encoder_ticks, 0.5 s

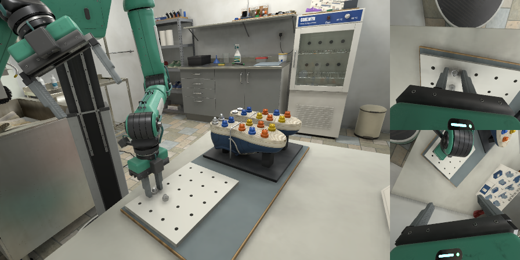R joints 24 5 -36 116 24 -102 60, 517 12 365, 31 36 -88, 15 90 42, 110. L joints 0 6 -26 91 5 -88 48, 422 122 39, 0 0 -100, -36 93 0, 32. Torso joints 901. Base. Camera 952 9 439, -82 42 -38, 48 88 -7
2320,2107,1643,3367,2325,884,2734,110,2047,2116,1749,3078,2108,1052,2588,32,901,0,0,2048

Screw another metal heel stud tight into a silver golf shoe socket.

2320,2107,1643,3368,2325,884,2735,110,2043,2109,1760,3095,2100,1034,2613,0,901,0,0,2048
